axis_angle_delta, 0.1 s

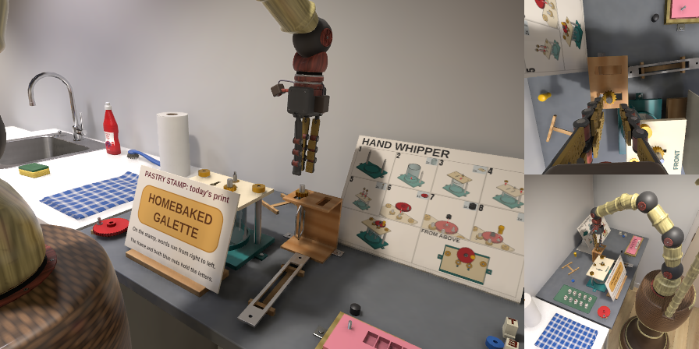R 613 -170 215, -2 1 -100, -100 1 2, 27. Base. Camera -62 -515 448, 78 53 -33, 57 -82 3

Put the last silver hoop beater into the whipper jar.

position: 0.3 -0.4 -0.8; rotation: -0.76 -0.63 0.13 0.6
base: 0.0 0.0 0.0
